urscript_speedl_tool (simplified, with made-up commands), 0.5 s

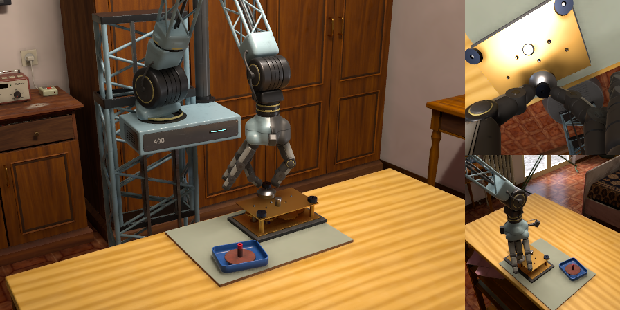R 83 590 1389, 0 100 0, -100 0 -2, 21, tips 0 -23 175, 30 105 173, 0 22 178, -30 105 172. Camera 699, 0 35 94, 100 1 0

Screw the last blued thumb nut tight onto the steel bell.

speedl(in_tool([0.000, 0.000, 0.002, 0.01, 0.00, -1.70]), a=5)
rq_move(208)
set_thumb([0.000, -0.006, 0.000])
set_index([0.000, 0.022, -0.017])
set_middle([0.000, 0.009, 0.001])
set_ring([0.000, 0.022, -0.017])
